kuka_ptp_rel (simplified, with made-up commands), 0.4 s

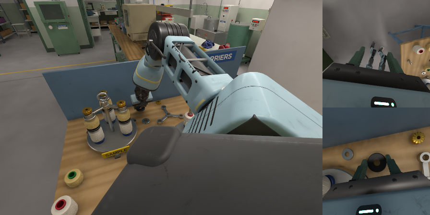R joints -41 139 -12 78 -58 6 55, 520 -654 57, 37 -33 -87, -67 -74 0, 53. L joints 125 56 -81 120 -73 104 -96, 398 253 317, 0 1 -100, 31 -95 -1, 64. Torso joints 451. Base. Head -66 38. Camera 123 -79 579, 32 -72 -61, -91 -41 0

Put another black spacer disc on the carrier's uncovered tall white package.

R: PTP_REL {A1 24.69, A2 -11.89, A3 -7.58, A4 13.13, A5 -10.66, A6 3.30, A7 -17.99}
R: GRIP(43.2)
L: PTP_REL {A1 0.00, A2 -0.06, A3 -0.01, A4 -0.06, A5 -0.01, A6 0.01, A7 0.00}
